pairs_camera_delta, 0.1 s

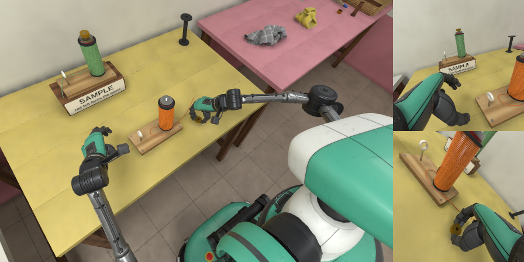R 10 -52 929, -14 51 85, -85 -49 16, 23, tips 15 27 124, 24 65 125, 6 65 125, -10 40 65, -21 39 58. L -276 38 714, 14 5 99, 61 78 -12, 67, tips 15 -5 124, 24 -87 125, 6 -87 126, -10 -40 66, -21 -39 60. Base. Camera 777, 13 -51 -85

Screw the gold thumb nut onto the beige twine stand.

R: position x=+1 y=-8 z=-14 grip=-16 thumb thumb_x=+2 thumb_y=+20 thumb_z=-7 index index_x=-1 index_y=-10 index_z=-4 middle middle_x=+0 middle_y=-9 middle_z=-5 ring ring_x=+0 ring_y=+0 ring_z=-3 little little_x=+0 little_y=+0 little_z=-2 | L: rotation rx=-0.1 ry=+0.0 rz=+0.0 grip=-1 thumb thumb_x=+0 thumb_y=+0 thumb_z=+0 index index_x=+0 index_y=+0 index_z=+0 middle middle_x=+0 middle_y=+0 middle_z=+0 ring ring_x=+0 ring_y=+0 ring_z=-1 little little_x=+0 little_y=+0 little_z=+0 | base forward=+0 left=+0 turn_left=+0.0
